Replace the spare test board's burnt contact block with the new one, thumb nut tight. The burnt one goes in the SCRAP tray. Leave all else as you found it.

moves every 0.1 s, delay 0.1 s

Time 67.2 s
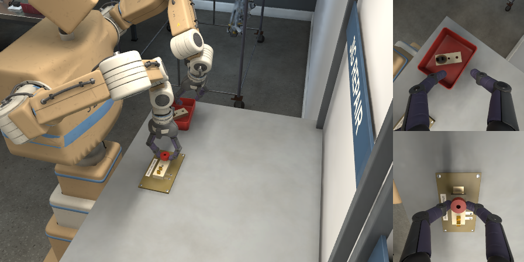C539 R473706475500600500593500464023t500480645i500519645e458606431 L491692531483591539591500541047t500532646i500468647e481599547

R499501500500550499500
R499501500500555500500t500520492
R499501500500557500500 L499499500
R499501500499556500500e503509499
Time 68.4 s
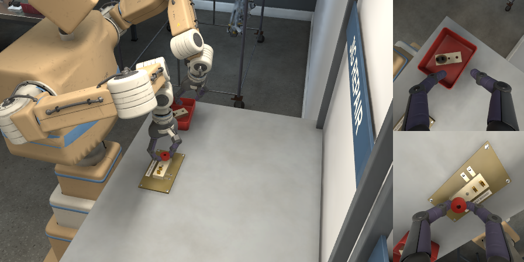C539 R473706475500600500409500459023t500480645i500520646e462615428 L491692531483591539591500541047t500532646i500468647e481599547

R498501500500555500500
R498501500500555500500e500501500
R499501500500556500500
R498501500499556500500e501502502
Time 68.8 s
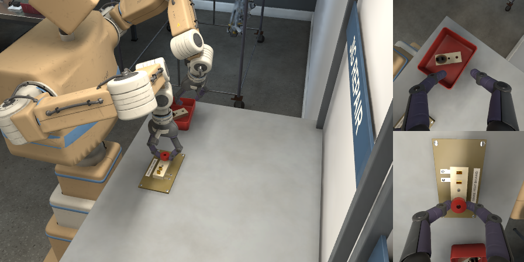C539 R473706475500600501408500539023t500480645i500520646e461615427 L492692531483591539591500541047t500532646i500468647e481599547

R498501500500555500500e500500501
R499501500500555500500
R499501500500556501500e501502500
R499501500500556500500e500499501
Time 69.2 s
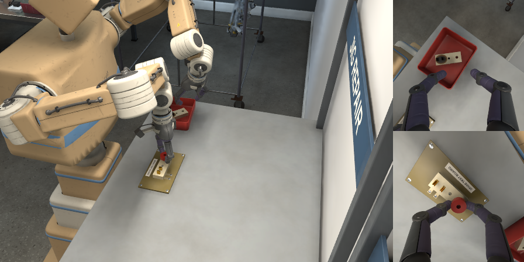C539 R473706475500600500466500594023t500480645i500520646e462615428 L491692531483591539591500541047t500532646i500468647e481599547

R498501500500555500500
R498501500500556500500e500501500
R499501500500554500500
R499501500500545500500
